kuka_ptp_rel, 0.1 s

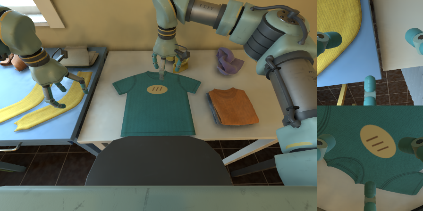R joints 98 13 -88 79 -122 116 102, 540 -26 924, 0 0 -100, -27 96 0, 85, tips 0 -56 147, 41 24 147, -41 24 147. L joints 79 64 -62 117 -138 138 -68, 411 340 916, 0 -1 -100, 36 -93 0, 85, tips 0 56 147, 41 -24 147, -41 -24 147. Torso joints 262. Base. Head 0 54. Camera 99 2 1287, 58 0 -82, 0 -100 0

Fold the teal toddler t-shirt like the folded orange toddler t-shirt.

R: PTP_REL {A1 -0.16, A2 0.22, A3 -0.46, A4 -0.42, A5 0.27, A6 -0.41, A7 -2.30}
R: GRIP(67.5)
R: SET_thumb({thumb_x 0.0, thumb_y 3.0, thumb_z 0.0})
L: PTP_REL {A1 0.18, A2 -1.50, A3 -0.91, A4 -1.13, A5 -0.09, A6 -0.78, A7 3.49}
L: GRIP(67.7)
L: SET_thumb({thumb_x 0.0, thumb_y -2.6, thumb_z 0.0})
SET_torso({t1 3.1})
